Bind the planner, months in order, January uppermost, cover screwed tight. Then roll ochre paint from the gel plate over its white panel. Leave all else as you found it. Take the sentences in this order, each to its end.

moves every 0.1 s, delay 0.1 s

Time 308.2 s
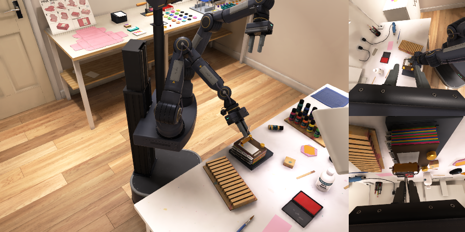C540 R594737493546562436579504561009e515662575 L594648535481574436432537563036e553645614

hold
R500501499
R501502499
R502503499
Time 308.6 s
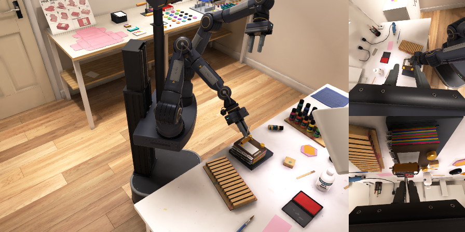C540 R593737493546562436579504561009e515662575 L594648535481574436432537563036e553645614

R502503499
R501503499
R501503499
R502504499
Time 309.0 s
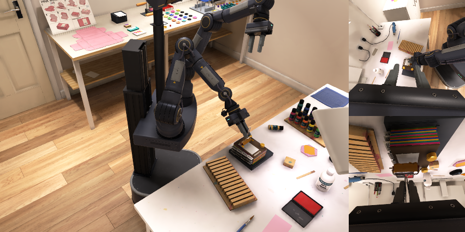C540 R595739493546562436579504561009e517663575 L594648535481574436432537563036e553645614

R502504498
R502503499
R501502499
hold
